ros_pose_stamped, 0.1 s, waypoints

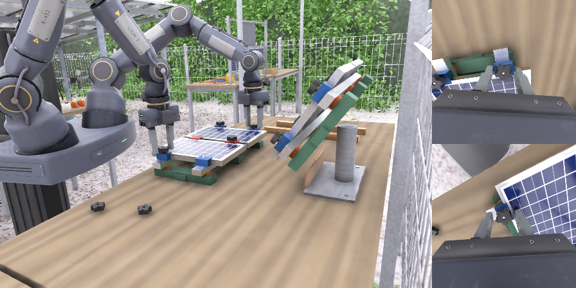R 357 -20 89, 0 1 -100, 58 82 1, 43. L 585 285 89, 0 0 -100, 87 -49 1, 43. Base. Camera 753 -857 362, -26 92 -29, 97 25 -5
right_pose: {position: {x: 0.3570, y: -0.0203, z: 0.0892}, orientation: {x: 0.304, y: 0.953, z: 0.003, w: 0.001}}
right_gripper: {position: 0.0426}
left_pose: {position: {x: 0.5845, y: 0.2846, z: 0.0895}, orientation: {x: 0.863, y: 0.505, z: 0.001, w: 0.003}}
left_gripper: {position: 0.0432}
base: {forward: 0.0000, left: 0.0000, turn_left: 0.000}

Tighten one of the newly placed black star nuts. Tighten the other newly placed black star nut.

right_pose: {position: {x: 0.3567, y: -0.0198, z: 0.0898}, orientation: {x: -0.139, y: 0.990, z: 0.001, w: 0.002}}
left_pose: {position: {x: 0.5846, y: 0.2858, z: 0.0900}, orientation: {x: 0.557, y: 0.831, z: 0.001, w: 0.003}}
base: {forward: -0.0002, left: 0.0001, turn_left: 0.000}
